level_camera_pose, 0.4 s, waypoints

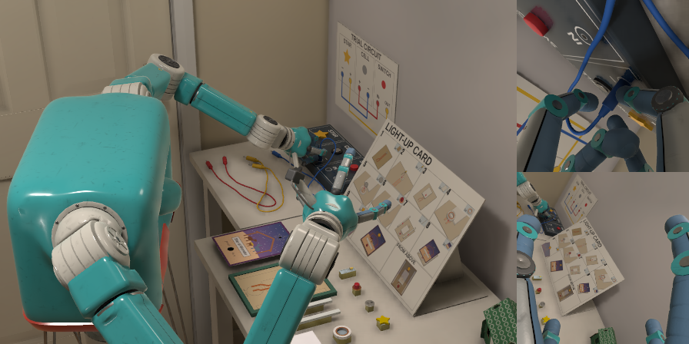R 123 727 1199, 30 11 95, 94 12 -31, 126, tips 0 -73 123, 72 0 123, 0 72 123, -72 0 123. L 142 1093 2038, 69 51 52, -42 86 -28, 0, tips 0 25 123, 15 0 123, 0 17 79, -15 0 123. Base. Camera 1159, -1 50 87, 100 2 0
R531682550530511595594512469126t500500500i500500500m500500500r500500500 L536773760569551552458586472000t500500500i500500500m500500500r500500500 B500500500

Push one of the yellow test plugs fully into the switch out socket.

L525759758562570535432571479000m500500501
